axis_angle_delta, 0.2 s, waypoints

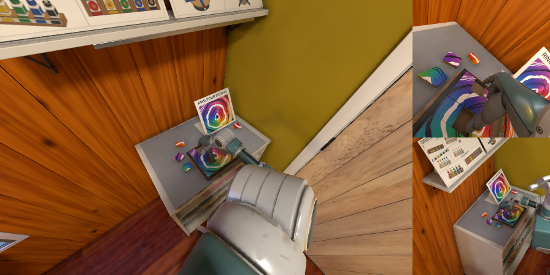R 372 -423 921, 1 0 -100, 97 -22 1, 72, tips 15 -12 123, 15 106 124, 6 44 74, -10 40 66, -21 39 60. Base. Head -53 49. Camera 98 -67 1557, 40 -52 -76, -80 -60 0

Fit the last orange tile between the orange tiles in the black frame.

position: 0.8 0.2 0.4; rotation: 0.06 0.00 -1.00 1.0; gripper: 6.6; thumb: 0.0 0.9 0.1; index: 0.0 -0.5 0.2; middle: 0.0 0.0 0.0; ring: 0.0 0.0 0.0; little: 0.0 0.0 0.0
base: 0.0 0.0 0.0
head: 0.1 -0.1
